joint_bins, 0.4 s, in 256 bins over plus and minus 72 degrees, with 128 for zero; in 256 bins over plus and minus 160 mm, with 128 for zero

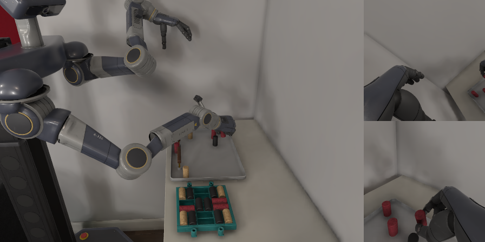R joints 0 61 -54 51 47 -40 35, 675 122 937, 5 53 -85, 96 20 18, 9, tips 15 30 124, 15 62 126, 7 45 64, -10 42 58, -22 41 52. L joints -22 105 43 98 -54 -115 -64, 489 305 1287, 31 8 -95, -95 12 -30, 96, tips 15 12 123, 21 -106 124, 4 -106 125, -13 -107 122, -28 -104 102. Torso joints 578. Base. Camera 464 -827 1471, 3 89 -45, 100 -5 -2

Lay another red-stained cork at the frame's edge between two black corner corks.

160 119 113 163 132 122 85 0 128 128 128 128 128 128 128 128 128 128 128 128 128 128 128 128 128 128 128 128 128 128 255 128 128 128 128 128 128 128 128 128 128 128 128 128 128 128 128 128 128 128
